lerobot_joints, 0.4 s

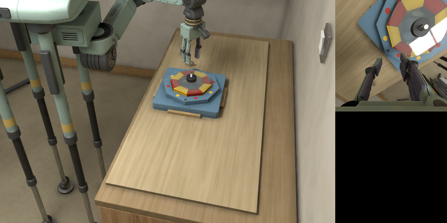R joints -82 105 66 121 64 102 1, 575 111 984, 0 0 -100, -72 -70 0, 46. Torso joints 614. Base. Camera 616 -1156 1771, -8 76 -65, 99 11 0
{"j1.pos": -82.2, "j2.pos": 105.2, "j3.pos": 65.6, "j4.pos": 121.1, "j5.pos": 64.0, "j6.pos": 101.6, "j7.pos": 0.8, "grip.pos": 38, "t1.pos": 613.6, "forward.pos": 0.0, "left.pos": 0.0, "turn_left.pos": 0.0}

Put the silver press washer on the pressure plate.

{"j1.pos": -93.3, "j2.pos": 105.5, "j3.pos": 74.6, "j4.pos": 119.0, "j5.pos": 69.2, "j6.pos": 95.5, "j7.pos": -8.9, "grip.pos": 38, "t1.pos": 614.1, "forward.pos": -0.2, "left.pos": 0.0, "turn_left.pos": 0.0}
